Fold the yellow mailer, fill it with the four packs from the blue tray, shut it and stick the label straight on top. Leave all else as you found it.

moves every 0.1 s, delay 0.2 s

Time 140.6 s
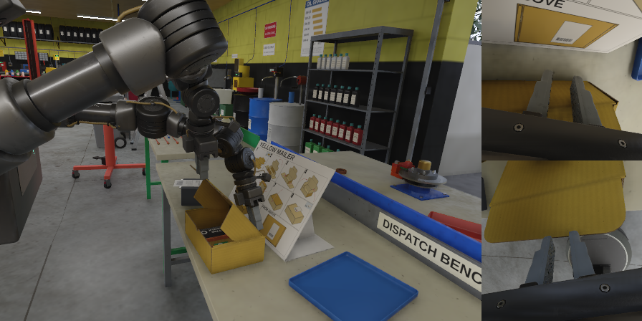C516 R479572452501596529545526415020e482491371 L521619469530592476535466413024e439539489

R489521494508500483500 L498501490
R489522495510500480500 L498501492
R492524496511499480500
R495526497510499482500
R498527499508500485500
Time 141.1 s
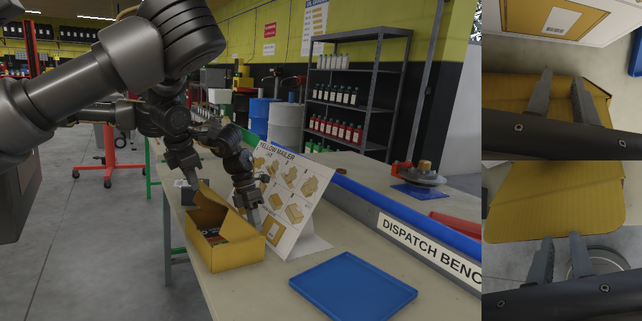C516 R474580449526588541552523418019e481491373 L521619466531592477535467413024e438539489

R500528500507500488500
R501528501505500491500
R502528501504499493500
R505527502503500495500e502523519
R507526504502500496500e505524513
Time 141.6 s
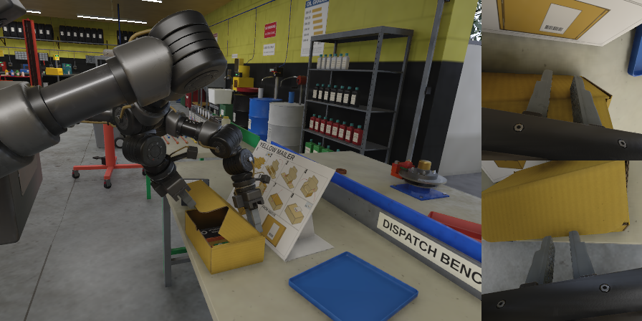C516 R473592449541577549556520420020e482499386 L521619466530592477535466413024e439538489

R509525505501500497500 L500501499
R510524505
R511521506
R512517506
R511511506
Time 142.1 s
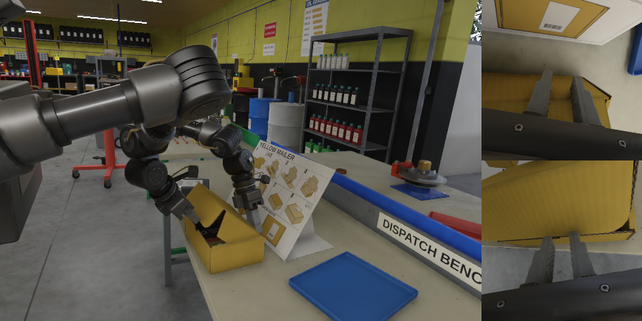C516 R477604451545574550557519420020e485511388 L521619465530592477535466413024e439538489

R509505505
R505502503
hold
hold
hold
